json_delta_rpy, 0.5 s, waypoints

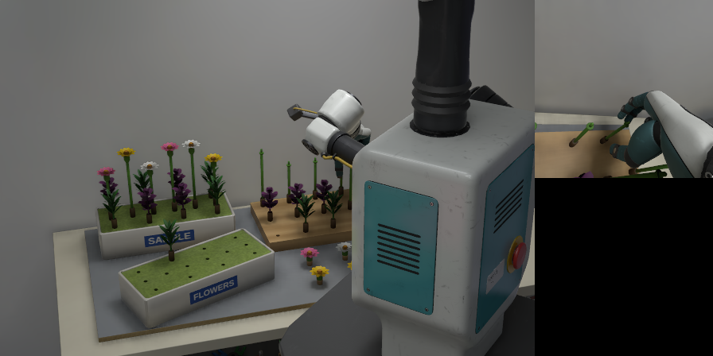R 511 -638 114, 8 -10 -99, 33 -94 12, 42, tips 15 18 125, 24 75 126, 7 75 126, -10 41 64, -22 40 57. Base. Camera -402 876 989, 53 -72 -46, -81 -58 -2

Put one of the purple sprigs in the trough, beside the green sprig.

{"arm": {"position": {"x": 0.0, "y": 0.1, "z": 0.2}, "grip": 0.53, "thumb": {"thumb_x": 0.0, "thumb_y": -4.0, "thumb_z": -0.5}, "index": {"index_x": -0.5, "index_y": 4.3, "index_z": -0.3}, "middle": {"middle_x": -1.2, "middle_y": 5.1, "middle_z": -0.8}, "ring": {"ring_x": 0.0, "ring_y": -1.1, "ring_z": 2.4}, "little": {"little_x": 0.9, "little_y": -1.1, "little_z": 2.4}}, "base": {"forward": 0.0, "left": 0.2, "turn_left": 0.0}}
